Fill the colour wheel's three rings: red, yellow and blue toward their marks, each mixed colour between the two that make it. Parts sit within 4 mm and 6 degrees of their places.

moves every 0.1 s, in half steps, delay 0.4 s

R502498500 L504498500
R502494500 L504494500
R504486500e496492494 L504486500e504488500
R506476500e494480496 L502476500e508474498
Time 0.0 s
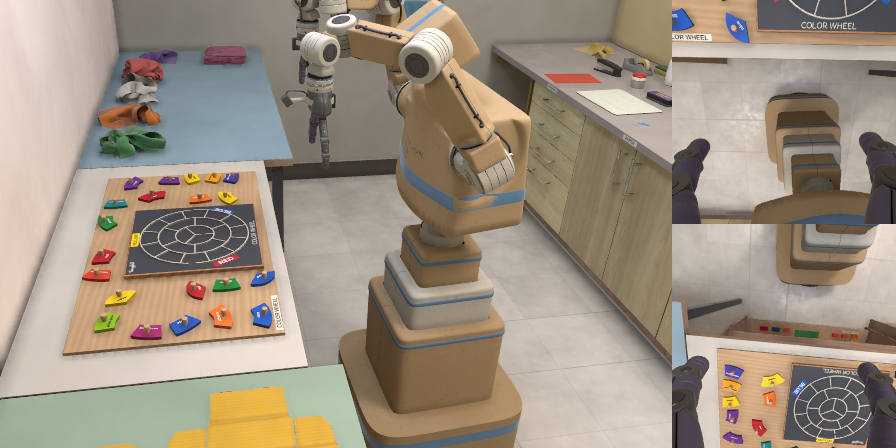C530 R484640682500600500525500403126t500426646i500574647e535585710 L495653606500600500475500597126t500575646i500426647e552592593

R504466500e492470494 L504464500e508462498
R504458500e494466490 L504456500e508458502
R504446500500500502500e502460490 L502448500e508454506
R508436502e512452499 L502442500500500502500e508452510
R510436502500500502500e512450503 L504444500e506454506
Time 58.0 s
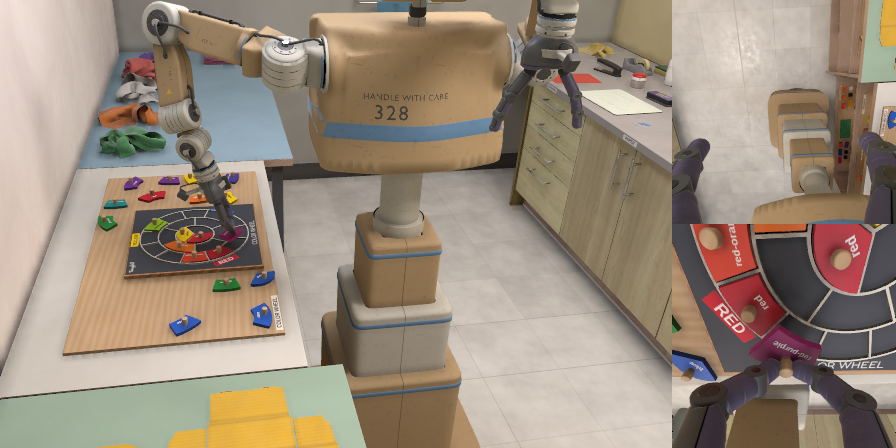C530 R442707605532595504486500599006t500490645i500513646e413590623 L590599514500600500402500482126t500575646i500426647e608535577

hold
hold
hold
R504500500504502500500
R504506496506502502500e496520494
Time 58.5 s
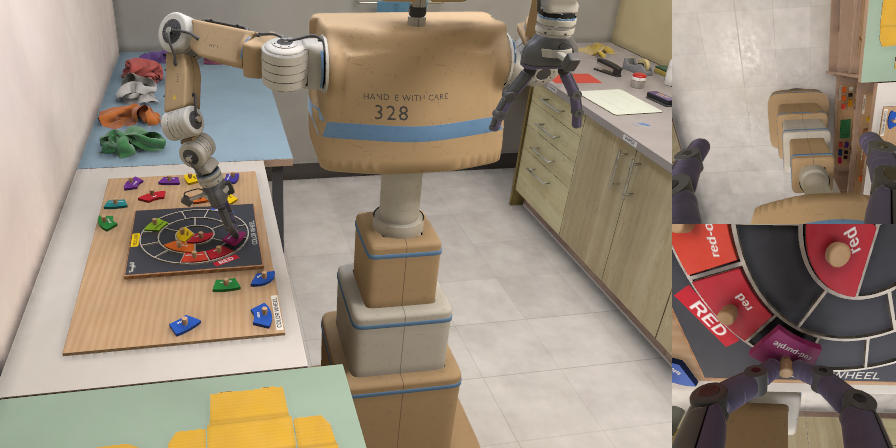C530 R443710606532595505484500599006t500490645i500513646e417595629 L590599514500600500402500482126t500575646i500426647e607535577

R502510496e504528508
R500512500e515532519
R502512504e515526521
R502508502e511524511
R502502502
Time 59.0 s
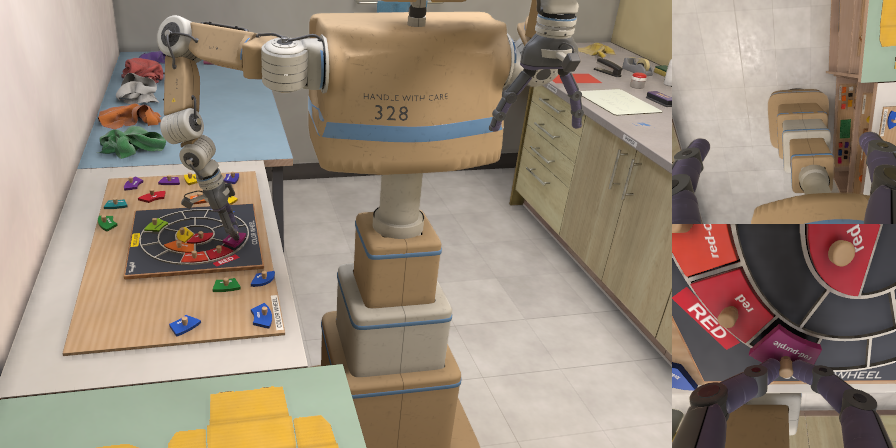C530 R443712606531595507484497599006t500490645i500513646e417598629 L590599514500600500402500482126t500575646i500426647e607535577

R502500500
hold
hold
R502496502t500511495i500483492
Rt500504499i500494498
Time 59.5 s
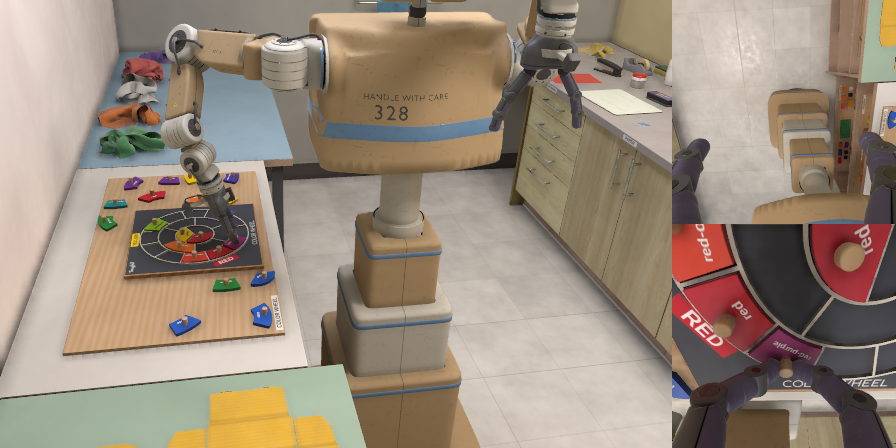C530 R443714606531595507484497599006t500490645i500513646e419603633 L590599514500600500402500482126t500575646i500426647e607535577

R500496502t500499500i500501500
R500494502t500497500i500503500
R498482504498500504500t500495500i500505500e496476500
R496468506496500510500t500489500i500509500e498454498
R485452513495500518500i500506500e502428498
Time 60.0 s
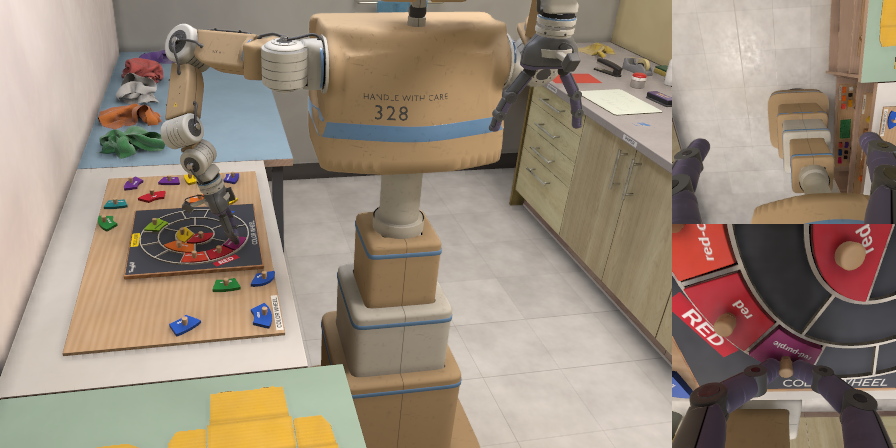C530 R443714606531595507484497599009t500489646i500514646e419603632 L590599514500600500402500482126t500575646i500426647e607535577

R469444520495500524500t500494500e510412504
R453452528493500526500e516416501
R444462533493500526500e520426503
R447476531493500522500e518448503
R457484526495500518500e514466503
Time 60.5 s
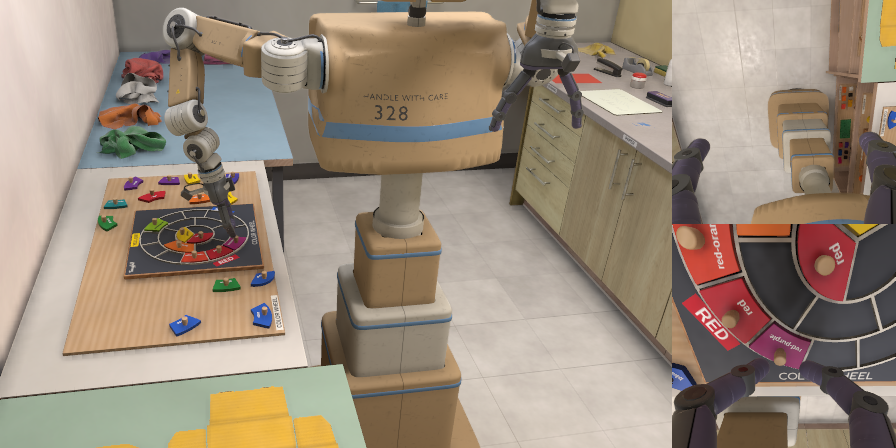C530 R439705608520598505484498599028t500478646i500522646e420589632 L590599514500600500402500482126t500575646i500426647e607535577

R471490519497500514500e506480498
R483494513498500510500e502488496
R494496508
hold
hold
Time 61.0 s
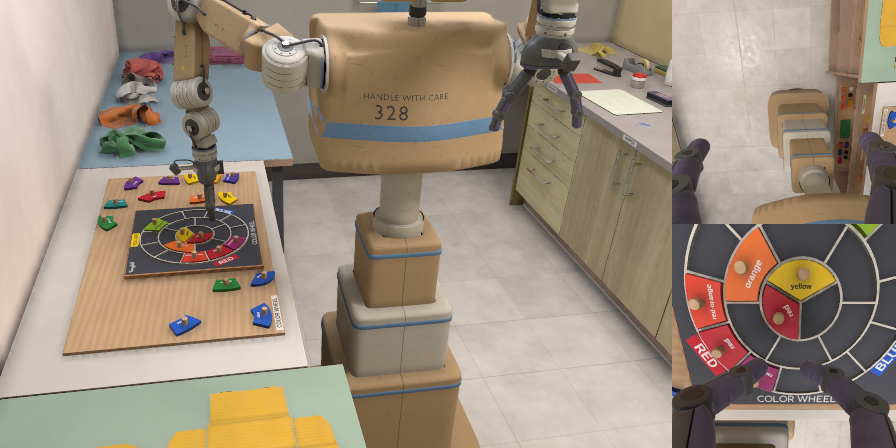C530 R426699614502600500485500599028t500477646i500522646e423576632 L590599515500600500402500482126t500575646i500426647e607535577

R500498500
B499500500
B491500501
B476500502
B460500503
B451500503
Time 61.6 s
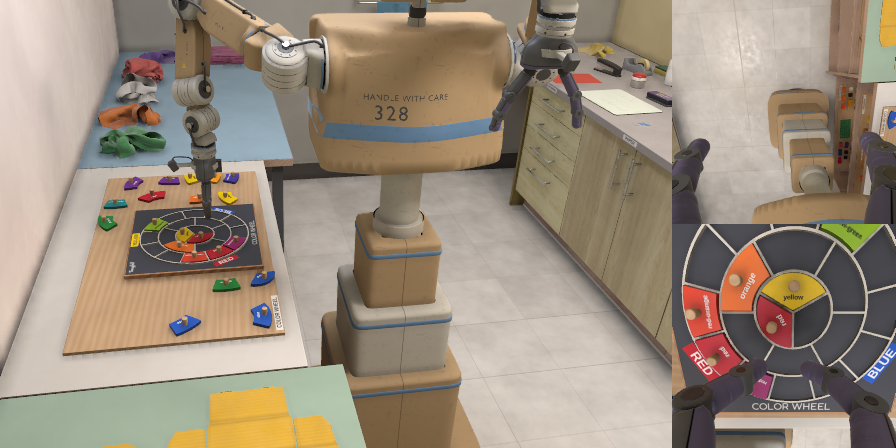C530 R425699615500600500485500599028t500477646i500522646e423575632 L590599515500600500402500482126t500575646i500426647e607535578

B448500503
B452500503
B467500503
R504496492 B483500502
hold
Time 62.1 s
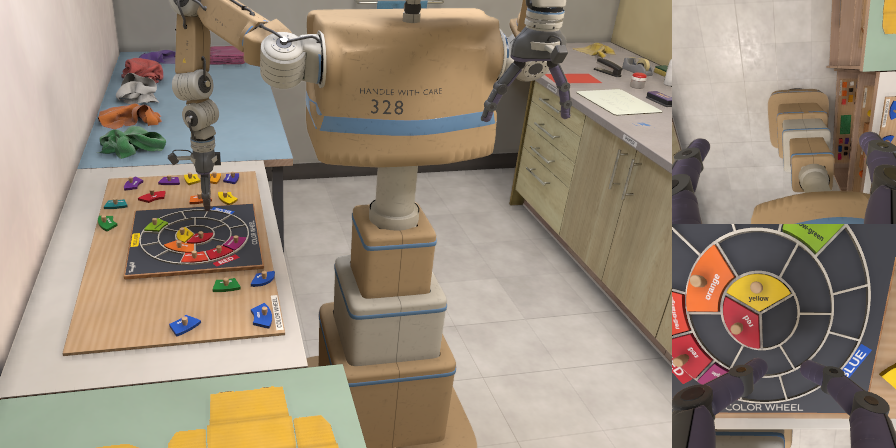C530 R422699631500600500484500599028t500477646i500522646e420575651 L587598533500600500402500481126t500575646i500426647e604535599

hold
hold
hold
hold
hold
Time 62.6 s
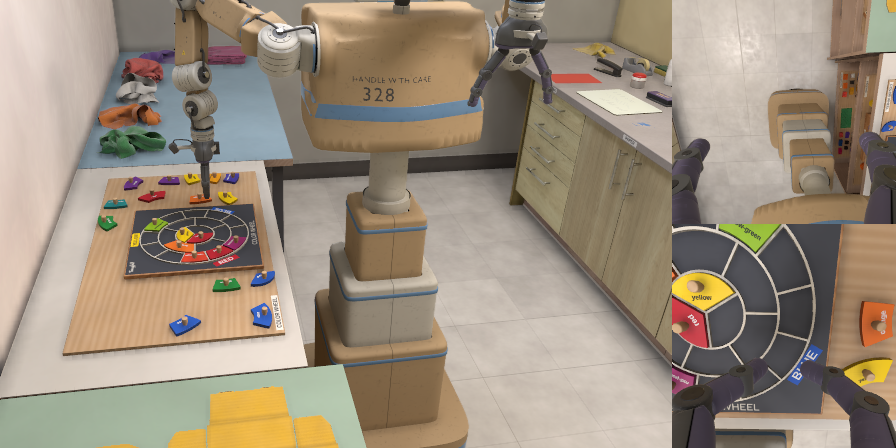C530 R420699641500600500483500599028t500477646i500522646e417575658 L586599543500600500402500480126t500575646i500426647e602536606

hold
R503500482e483504479
R506502464e466504456
R511504441e457514440
R516506421e455524434
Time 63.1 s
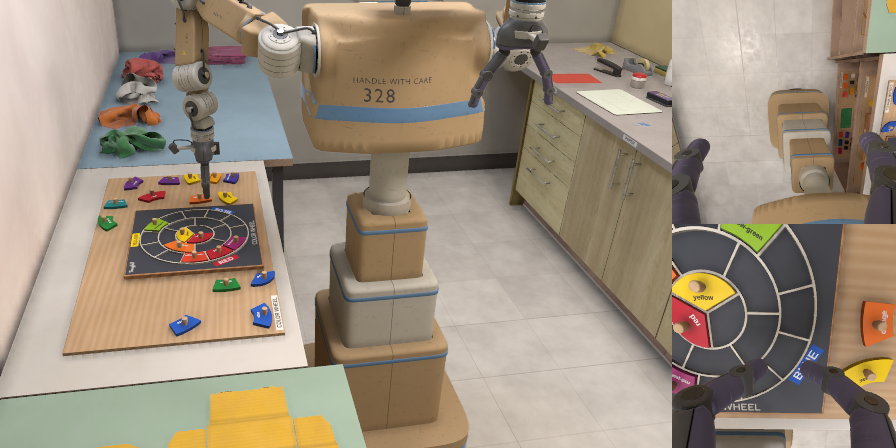C530 R420699642500600500483500599028t500477646i500522646e418575659 L586598544500600500402500480126t500575646i500426647e602535607

R521508401e450534418
R526510385e447540398
R530510378e454548386
R532508382e468554385
R536506382e479554391
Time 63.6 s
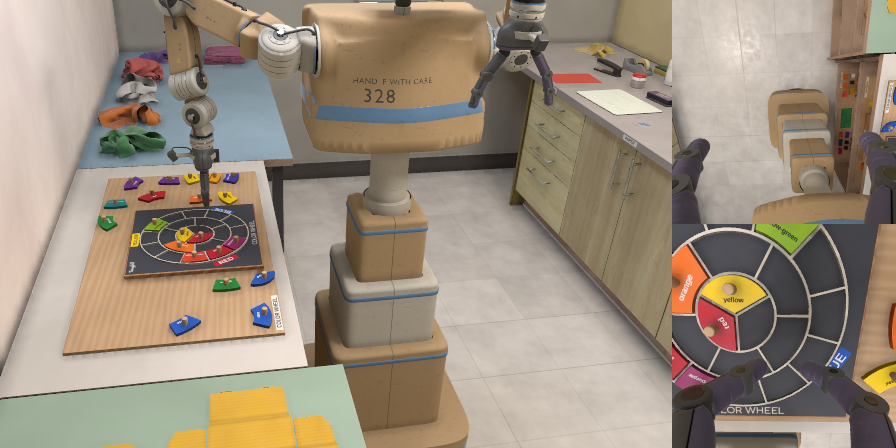C530 R422701627500600500483500599028t500477646i500522646e407580643 L586599544500600500402500480126t500575646i500426647e602535607

R540506384e491558390
R542506386e503560390
R546508386
R545508400
R542510414
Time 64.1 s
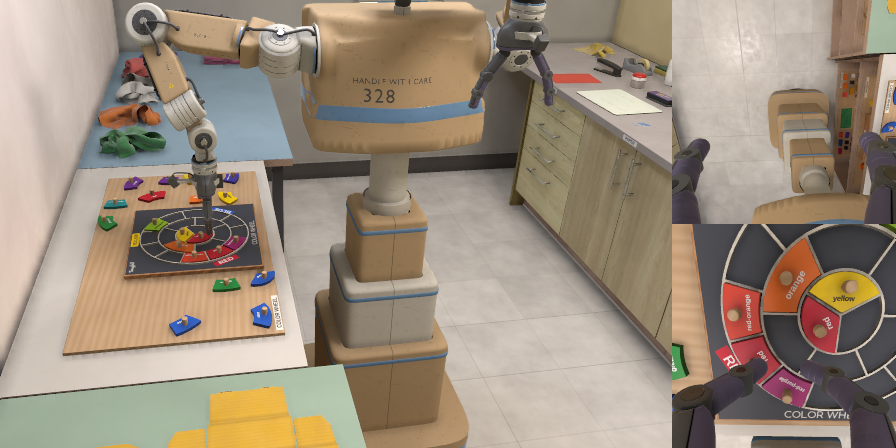C530 R430704596500600500483500598028t500477646i500522646e399594614 L586599543500600500402500480126t500575646i500426647e603535607

R535516436
R528520455
R517518475
R507516490
hold
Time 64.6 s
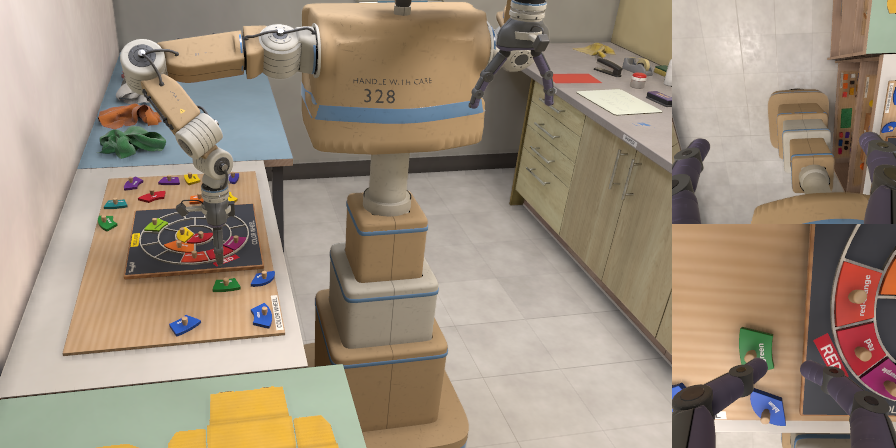C530 R441707569500600500483500599028t500477646i500522646e404606590 L586599543500600500402500480126t500575646i500426647e603535607

hold
hold
R500510502t500505500i500496500
R500522502
R500526502t500505500i500496500
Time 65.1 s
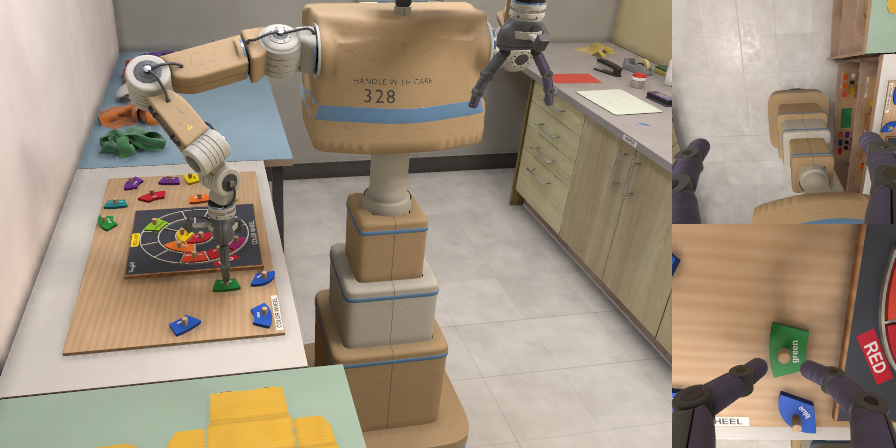C530 R444711564500600500483500599028t500477646i500522646e407609585 L586599544500600500402500480126t500575646i500426647e603535607

R500520502t500505500i500496500
R500510502t500505500i500496500
R502502502t500505500i500496500
Rt500505500i500496500
R500494502t500503500i500496500
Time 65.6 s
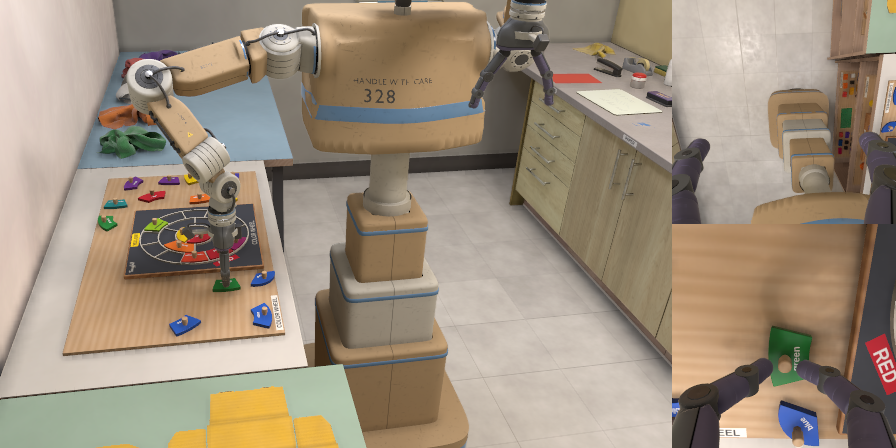C530 R444717563500600500483500599018t500483646i500518646e408611584 L586599543500600500402500480126t500575646i500426647e603535607

R500476504t500503499i500496499
R500456506500504500500t500508496i500487495
R495444514500514500500t500514493i500479490
R487442527500526500500t500515493i500478489
R474456545500542500500t500515493i500477489
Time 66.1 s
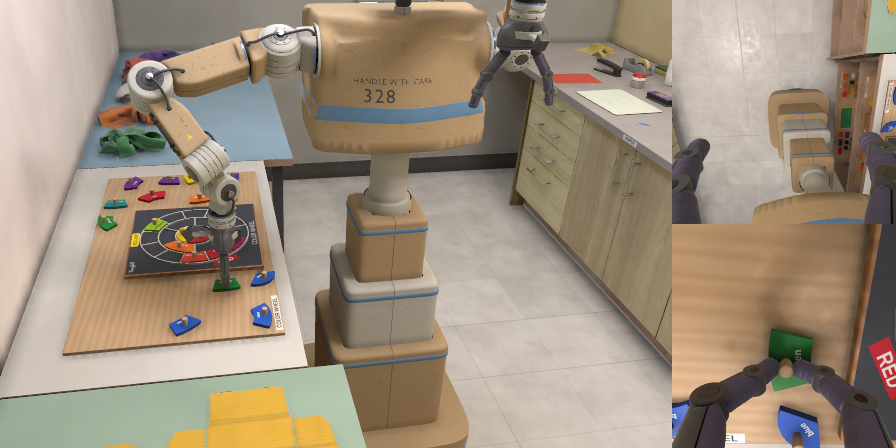C530 R443716564500600500483500599010t500488646i500514647e407611585 L586599543500600500402500480126t500575646i500426647e603535607

R463472560500558500500i500477489
R454486574500574500500
R450494585500584500500e482460587 Le494502496
R448496589500586500500e488460591
R448496587500586500500e496458588
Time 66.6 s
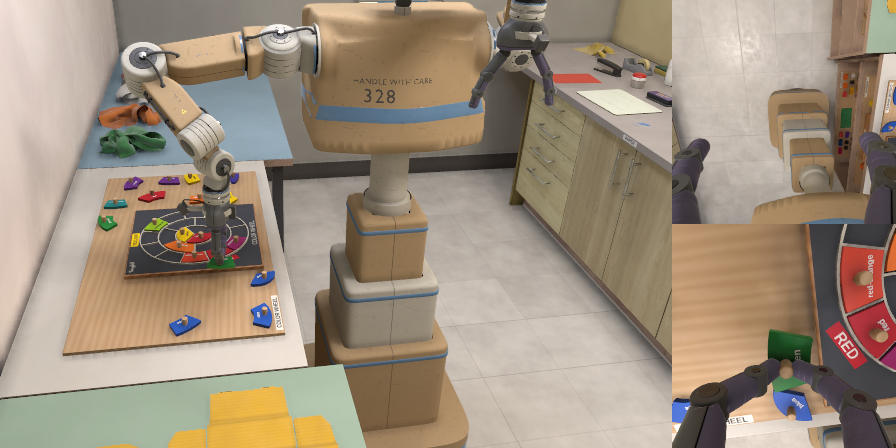C530 R438704572500600500513500599006t500490645i500513646e402602596 L586599544500600500402500480126t500575646i500426647e603535607

R446496587502586500500e504458582
R446498589500588500500e510460582
R446498589500588500500e514460581
R446496587500586500500e520470577
R446498589500586500500
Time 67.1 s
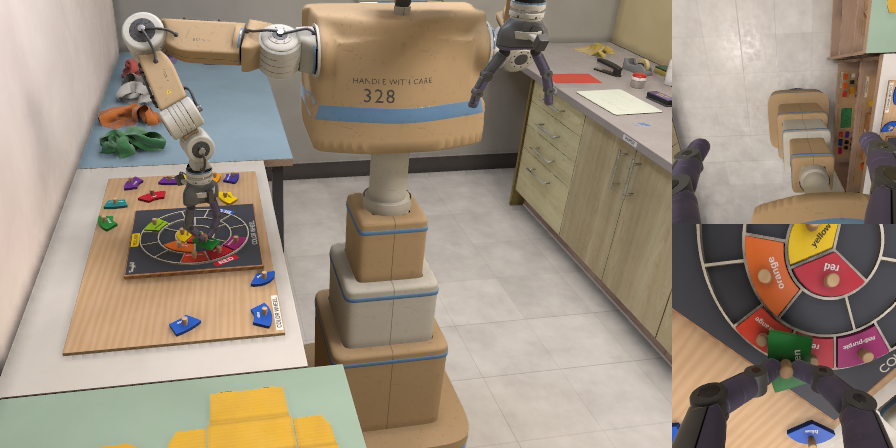C530 R424704594500600500578500562006t500490645i500513646e400591619 L586599544500600500402500480126t500575646i500426647e603535607

R448498587500586500500
R446496587500588500500
R446496585500584500500e527492561
R452496580500578502500
R459498570500568502500
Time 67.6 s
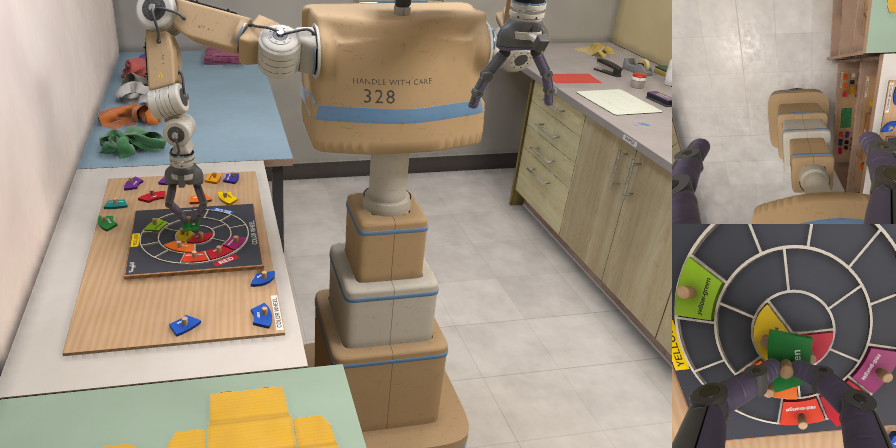C530 R410704616500600500599500487006t500490645i500513646e405583639 L586599544500600500402500480126t500575646i500426647e602535607

R469508556500554500500
R476520541500540500500
R485526525500524500500
R495526512502512500500
R498516506
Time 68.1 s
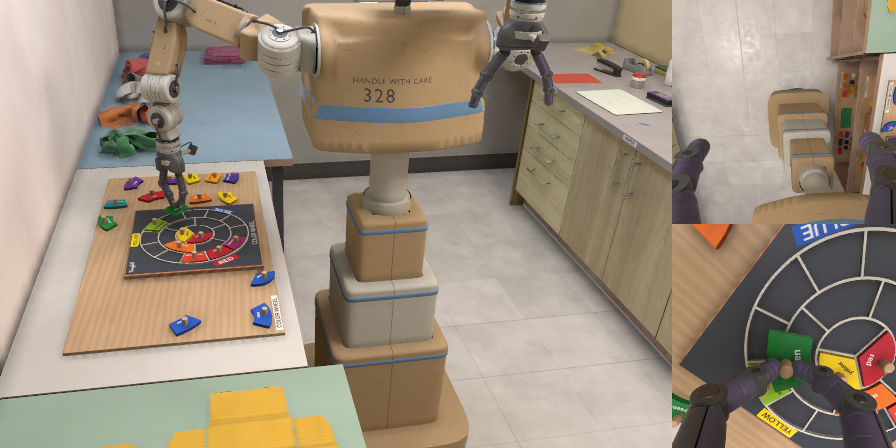C530 R398705635500600500571500429006t500490645i500513646e411582652 L586599544499600500402500480126t500575646i500426647e603535607

hold
R502498502500500502500
hold
hold
R500502502496506498500
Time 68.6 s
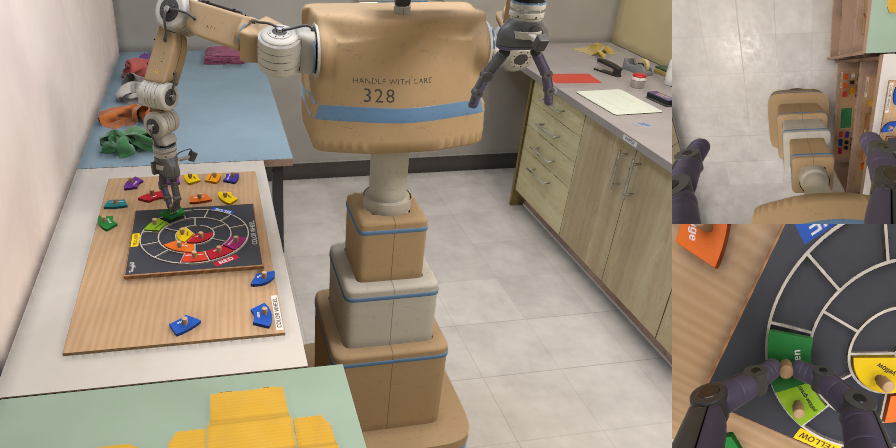C530 R396710638501600501562500421006t500490645i500513646e410588653 L586599544500600500402500480126t500575646i500426647e603535607

R500506504494510498500
R500510504496508498500
R502512502
R502512502
R500508500
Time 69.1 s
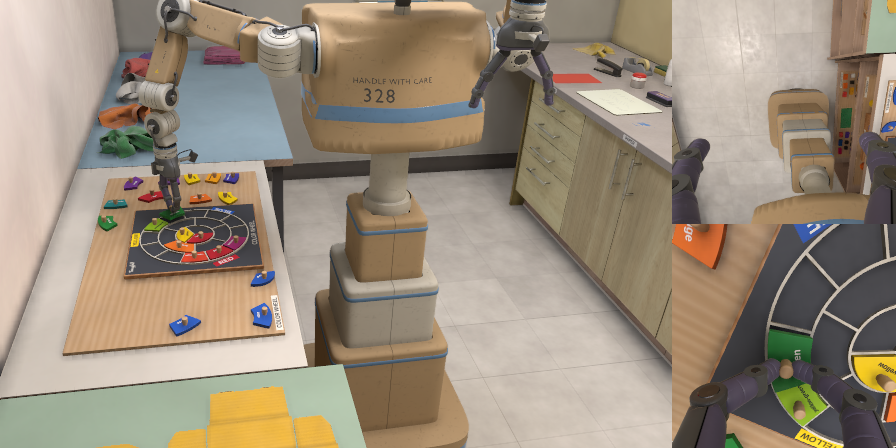C530 R396711639501600499559499419006t500490645i500513646e411589655 L586599544500600500402500480126t500575646i500426647e603535607

hold
R502498502
hold
hold
Rt500511495i500482492
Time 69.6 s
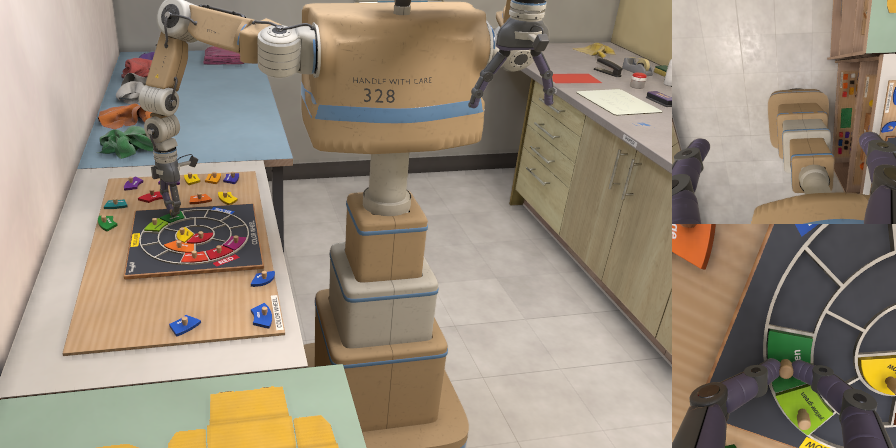C530 R396714639501600498558498418006t500490645i500513646e411592655 L586599544500600500402500480126t500575646i500426647e603535607

R502496502t500504499i500494498
Rt500499500i500501500
R502494502t500497500i500503500
R502480502t500495500i500505500
R500466504500502500500t500489500i500509500
R493460514500508500500i500506500
R485466527500514500500t500494500
R470480550500526500500
R458492572500538500500
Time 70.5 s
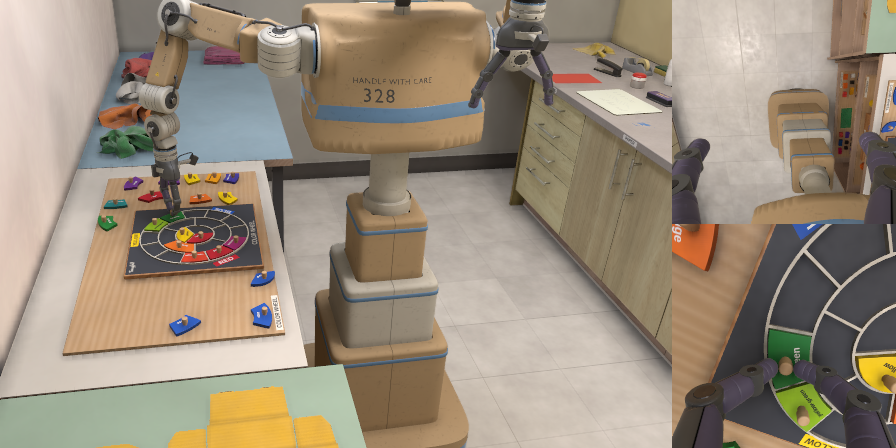C530 R396711639501600498557498418018t500483646i500518646e411588655 L586599544500600500402500480126t500575646i500426647e603535607

R447498593502550500500
R439498603502556500500
R443496597502552502500
R450498585502546502500
R461510568502536502500
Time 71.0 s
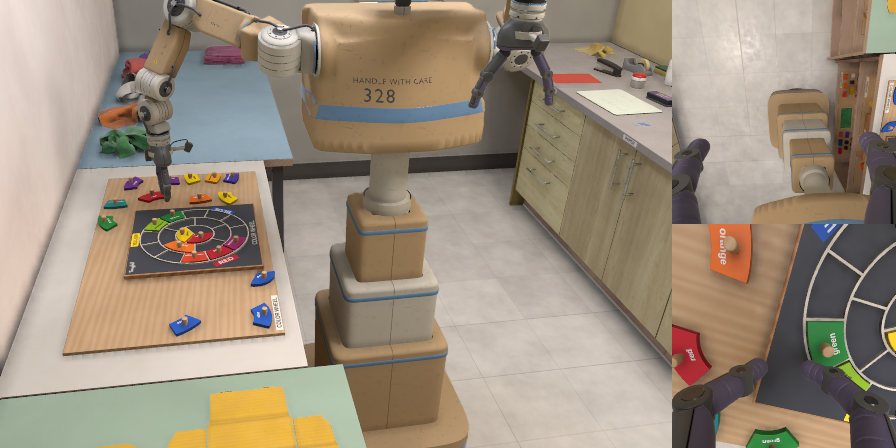C530 R387706653501600499532498405028t500477646i500522646e415587659 L586599544500600500402500480126t500575646i500426647e603535607

R470522548502526502500
R483522531502516502500
R493516516502508500500
R498508508502504500500
hold
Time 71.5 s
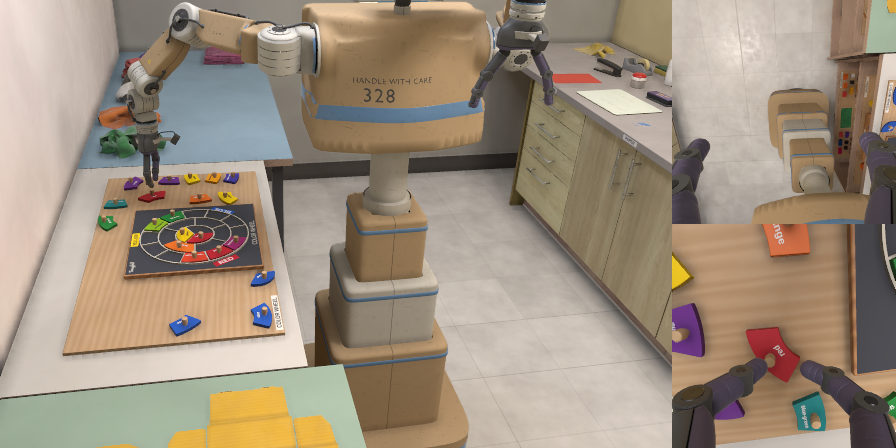C530 R374709673500600499495499400028t500477646i500522646e416600662 L586599544500600500402500480126t500575646i500426647e603535607

hold
hold
hold
hold
hold
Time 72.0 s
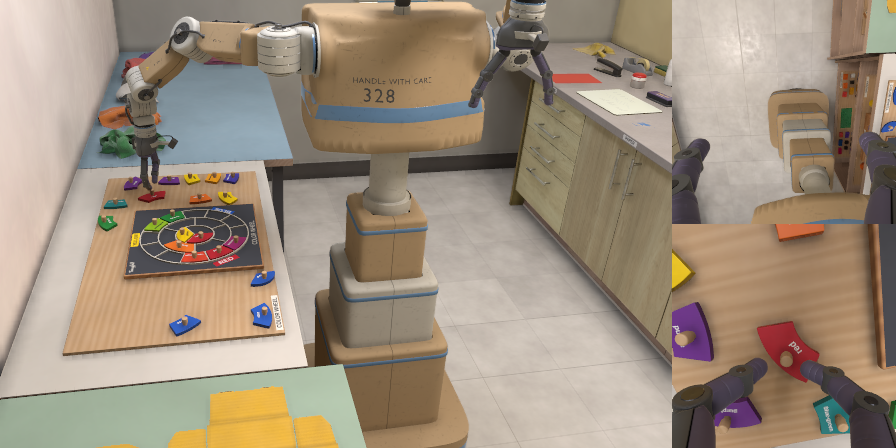C530 R373712675500600500491500400028t500477646i500522646e415605661 L586599544500600500402500480126t500575646i500426647e603535607

R502496498
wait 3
R500510500t500505500i500496500
R498522498
R498524498t500505500i500496500
R500520500t500505500i500495500
Rt500505500
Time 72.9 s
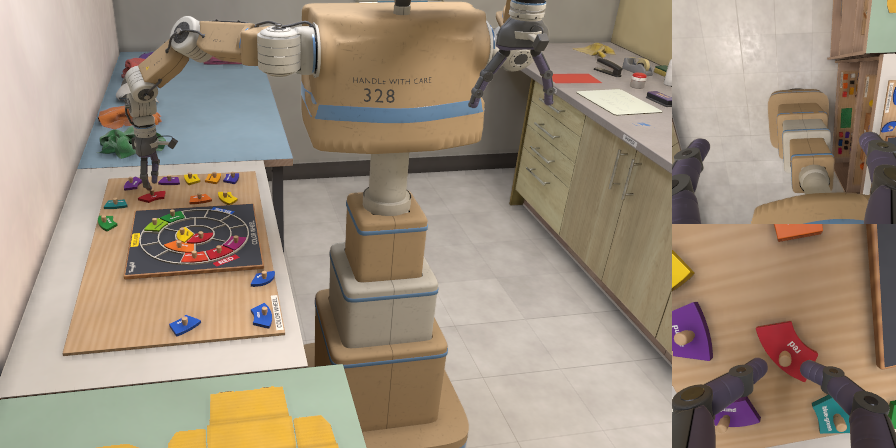C530 R373712675500600500491500400028t500478646i500522646e415606661 L586599544500600500402500480126t500575646i500426647e603535607

R502502502t500505500i500495500
Rt500505500i500495500
R502494500t500503500i500495500
R504476498t500503498i500495498
R504458498500496500500t500509496i500487494e509472518
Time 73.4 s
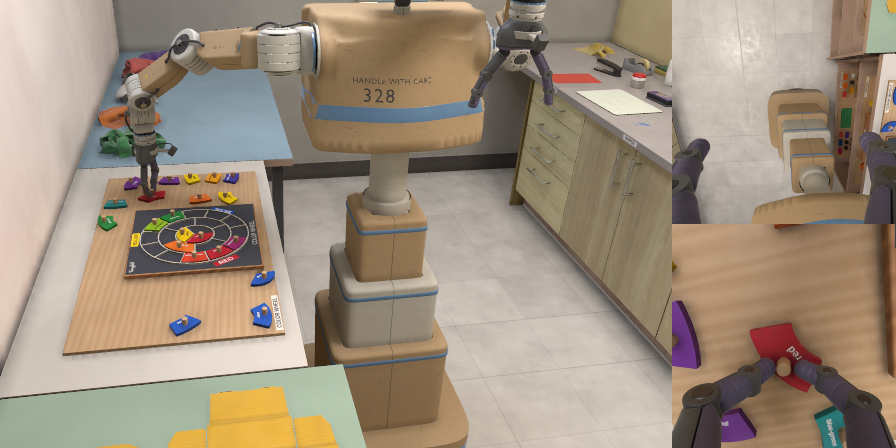C530 R372717674500600500491500400013t500486646i500515646e415612659 L586599544500600500402500480126t500575646i500426647e603535607

R512444491500486500500t500514493i500479490e515452525
R517444479500472500500t500515493i500479490e511434519
R530454464500452500500i500479490e504418510
R542472450498436500500t500515493i500478489e502426500
R551484437498420500500
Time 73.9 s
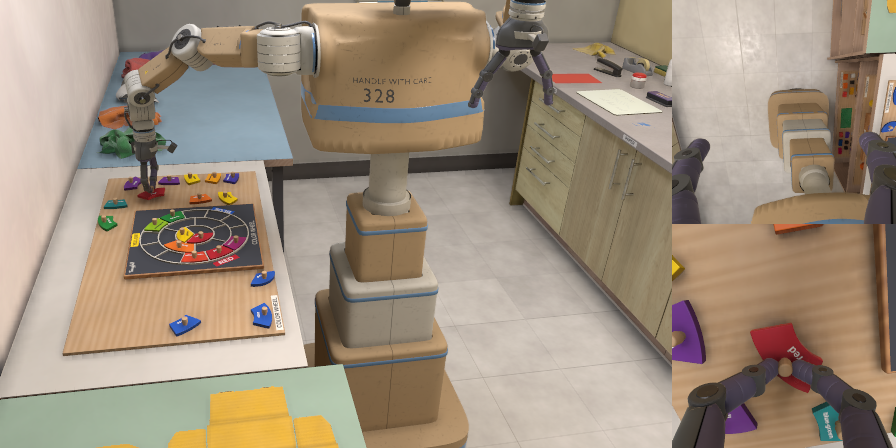C530 R373712674500600500493500400008t500488646i500513646e417606663 L586599544500600500402500480126t500575646i500426647e603535607

R556494427498410500500
R558498425500408500500e487460477
R560498425500406498500e480464467
R558498427498406498500
R558498425498404498500
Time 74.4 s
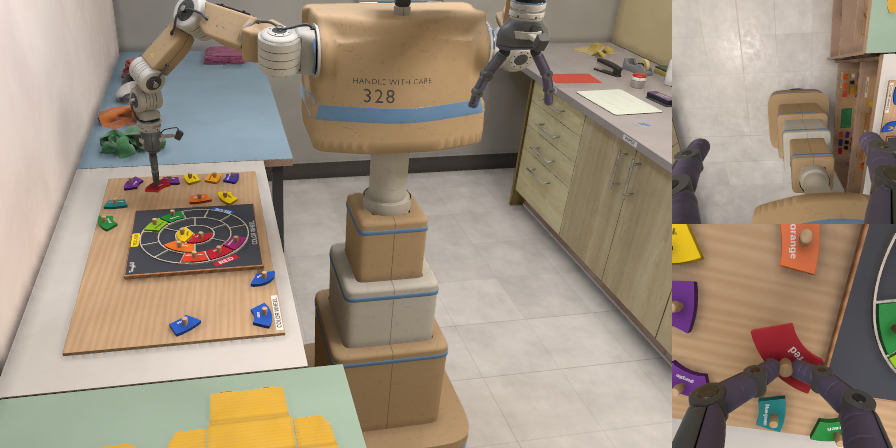C530 R382704662500600501546501411006t500489645i500512646e418588664 L586599544500600500402500480126t500575646i500426647e602536607

R558496425498404500500
R558496427500406500500
R558498425500404500500
R558498427498406498500e474504451
R556498427498406498500e476510453
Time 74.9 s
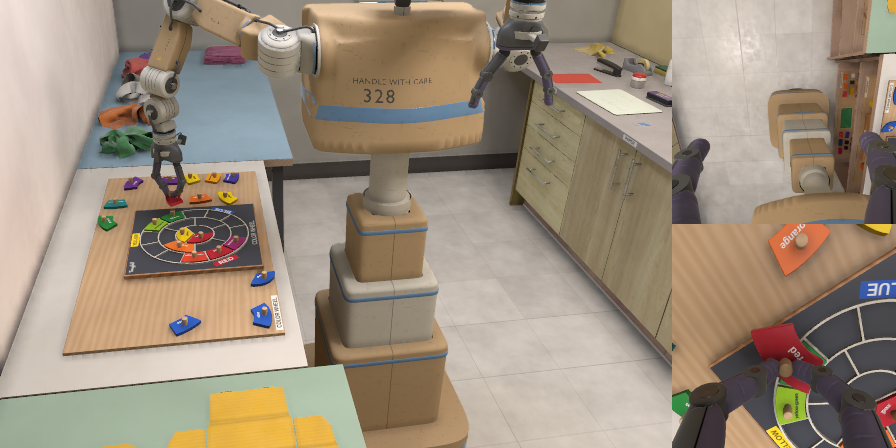C530 R397704642500600500597500476006t500489645i500512646e413581654 L586599544500600500402500480126t500575646i500426647e602535607

R558498427498404500500e473514445
R558498427500404500500e473520439
R557496429500408500500
R551498435500416500500
R545498446498426500500
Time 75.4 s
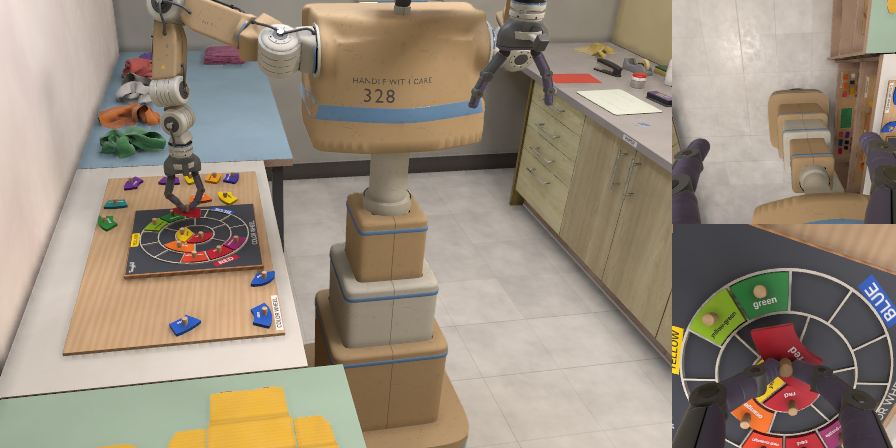C530 R412704623500600500581500558006t500489645i500512646e406581641 L586599544500600500402500480126t500575646i500426647e603535607

R536508458498442500500
R525518471500460500500
R515526481500476500500
R509528490500486500500
R506516498
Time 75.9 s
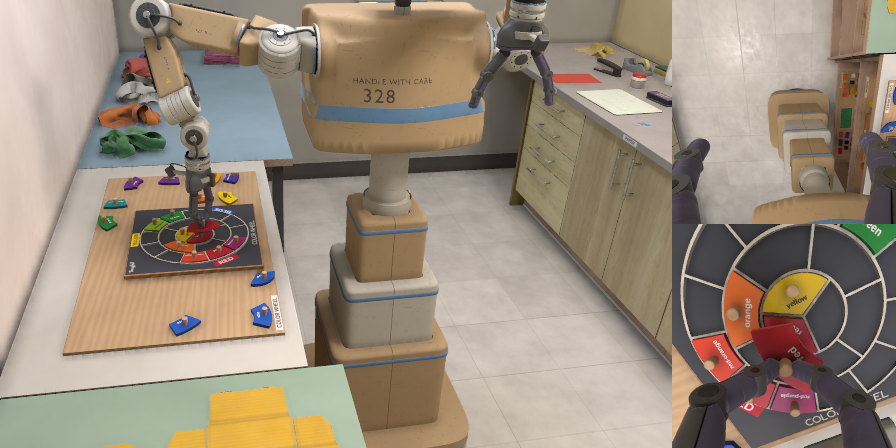C530 R425704606500600500519500598006t500489645i500512646e400588625 L586599543500600500402500480126t500575646i500426647e603535607

R502504502
hold
hold
hold
hold
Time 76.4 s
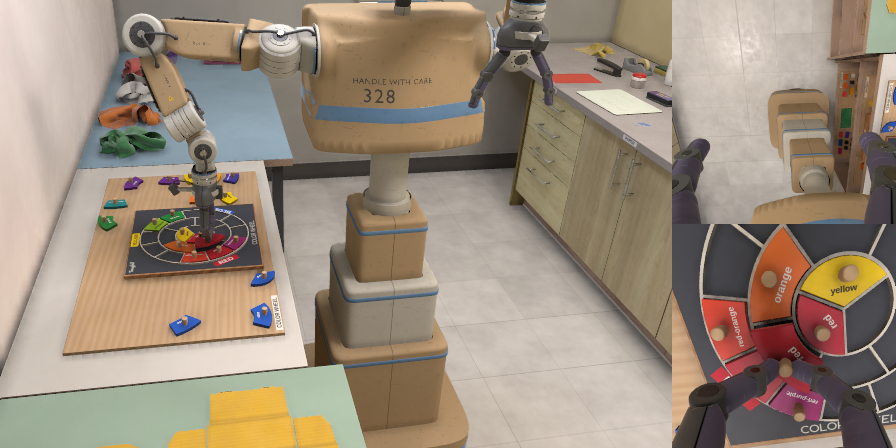C530 R428710602500600500502500600006t500489645i500512646e399593617 L586599543500600500402500480126t500575646i500426647e603535607

R502500502502500502500
R502506502504498502500
R502510502
R502512502
R500512502
R502508502
R502502502
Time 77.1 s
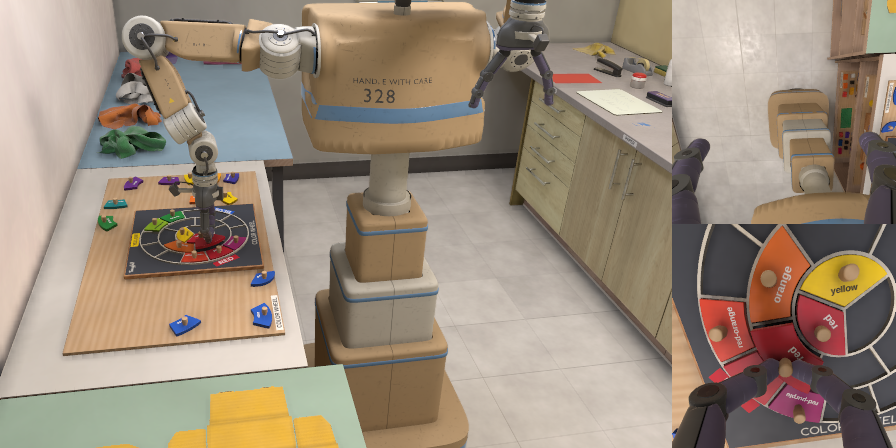C530 R428712602500600502501498600006t500489645i500512646e399595614 L586599544500600500402500480126t500575646i500426647e603535607

hold
hold
Rt500508497i500488495
Rt500501500i500499500
Rt500498500i500502500
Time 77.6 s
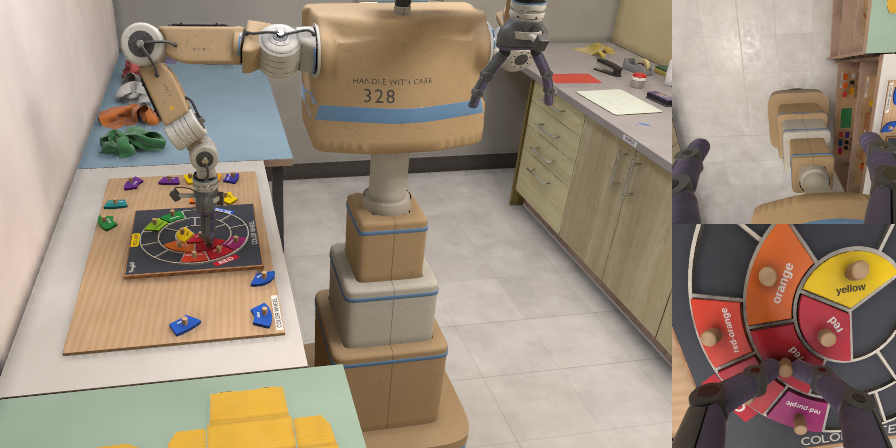C530 R428714602499600502501498600006t500489645i500512646e399596612 L586599544500600500402500480126t500575646i500426647e603535607

R500494502t500496500i500504500
R500480502t500490500i500509500
R504466500t500490500i500509500
R511462489500504500500t500493500i500505500
R521466473500510500500
R535480448500518500500
R550492423500524502500
R563498403500530502500
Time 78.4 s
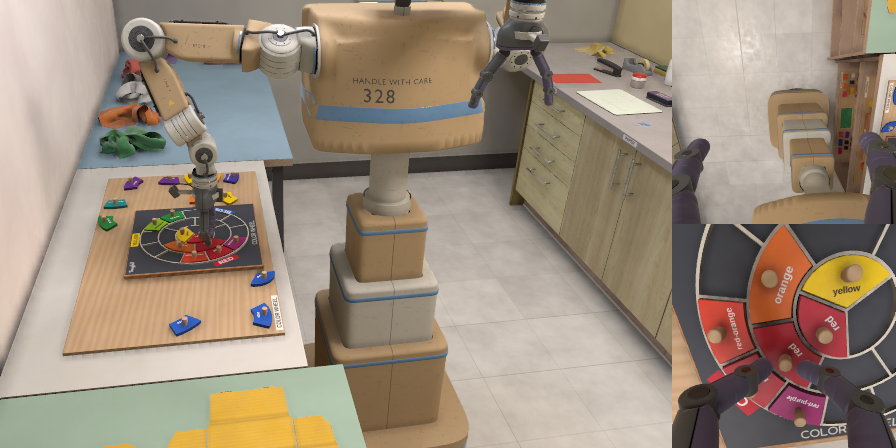C530 R428710601499600502501498600026t500479646i500522646e399593616 L586599544500600500402500480126t500575646i500426647e603535607

R573498390498534500500
R577498388498536500500
R578496384500538500500
R578496384500538500500
R575496388498536502500
